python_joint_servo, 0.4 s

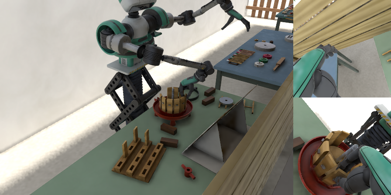R joints 87 2 -110 57 117 -105 -147, 419 -30 911, -4 -5 -100, -93 -36 6, 5, tips 14 35 124, 22 55 125, 5 55 125, -10 43 56, -22 42 51. L joints 56 76 -23 101 64 -92 33, 485 458 1193, -1 0 -100, -94 -34 1, 96, tips 15 32 111, 21 -125 111, 4 -125 113, -12 -126 108, -30 -122 88. Torso joints 324. Base. Camera 1064 -1177 1695, -54 66 -52, 78 62 -3
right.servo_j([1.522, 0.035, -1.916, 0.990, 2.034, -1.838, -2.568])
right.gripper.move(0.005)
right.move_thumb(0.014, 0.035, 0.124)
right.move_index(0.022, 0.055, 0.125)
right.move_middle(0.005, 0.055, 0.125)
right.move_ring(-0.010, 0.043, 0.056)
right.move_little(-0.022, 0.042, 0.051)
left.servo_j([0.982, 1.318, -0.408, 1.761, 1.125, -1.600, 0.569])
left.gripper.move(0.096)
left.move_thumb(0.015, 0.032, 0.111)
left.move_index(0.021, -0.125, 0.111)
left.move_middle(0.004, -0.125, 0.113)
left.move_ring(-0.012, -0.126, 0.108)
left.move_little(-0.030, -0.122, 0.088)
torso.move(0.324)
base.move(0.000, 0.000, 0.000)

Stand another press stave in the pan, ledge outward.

right.servo_j([1.521, 0.046, -1.914, 1.005, 2.031, -1.830, -2.568])
right.gripper.move(0.000)
right.move_thumb(0.015, 0.059, 0.114)
right.move_index(0.021, 0.042, 0.120)
right.move_middle(0.006, 0.042, 0.119)
right.move_little(-0.022, 0.041, 0.051)
left.servo_j([0.983, 1.316, -0.409, 1.761, 1.124, -1.601, 0.569])
left.move_index(0.021, -0.125, 0.112)
left.move_middle(0.004, -0.125, 0.112)
left.move_ring(-0.012, -0.127, 0.109)
